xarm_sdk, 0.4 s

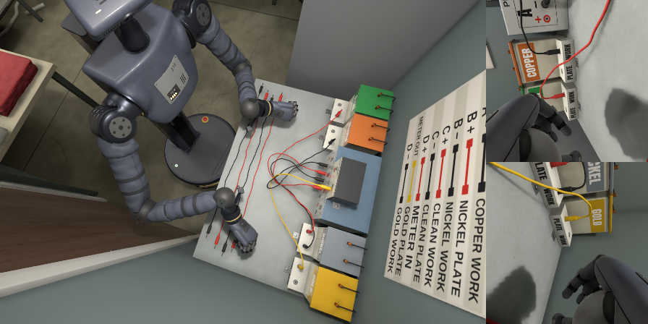R 574 -369 75, 11 -68 -72, 99 5 11, 12, tips 15 28 124, 15 65 125, 6 44 74, -10 40 66, -21 39 60. L 482 219 80, 7 81 -58, -100 9 0, 11, tips 15 -29 124, 15 -66 125, 6 -44 74, -10 -40 66, -21 -39 59. Base. Camera 573 -275 975, -17 20 -97, 88 48 -5
right.set_servo_cartesian([573.7, -369.0, 74.7, 171.2, 42.9, 86.7])
right.set_gripper_position(103)
right.move_thumb(15.0, 27.8, 124.2)
right.move_index(15.0, 65.2, 125.0)
right.move_middle(6.4, 43.7, 74.2)
right.move_ring(-10.0, 40.0, 65.8)
right.move_little(-21.5, 38.8, 59.6)
left.set_servo_cartesian([482.4, 218.6, 80.4, 179.9, 54.9, -95.3])
left.set_gripper_position(101)
left.move_thumb(15.1, -28.5, 124.2)
left.move_index(14.8, -66.3, 125.1)
left.move_middle(6.4, -43.7, 74.3)
left.move_ring(-9.8, -40.4, 66.2)
left.move_little(-21.4, -39.3, 59.2)
base.move(0.0, 0.0, 0.0)

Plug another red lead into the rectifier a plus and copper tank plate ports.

right.set_servo_cartesian([537.6, -369.8, 49.4, 178.6, 53.0, 98.5])
right.set_gripper_position(107)
right.move_thumb(14.9, 28.1, 124.2)
right.move_middle(6.3, 43.8, 74.2)
right.move_ring(-10.1, 39.8, 65.6)
right.move_little(-21.0, 38.8, 59.2)
left.set_servo_cartesian([424.9, 260.1, 49.7, 179.6, 55.2, -81.3])
left.move_thumb(14.7, -28.6, 124.0)
left.move_index(14.5, -66.3, 125.0)
left.move_middle(6.4, -43.6, 74.3)
left.move_ring(-9.9, -40.6, 65.7)
left.move_little(-21.2, -39.3, 59.2)
base.move(0.1, 0.0, 0.0)
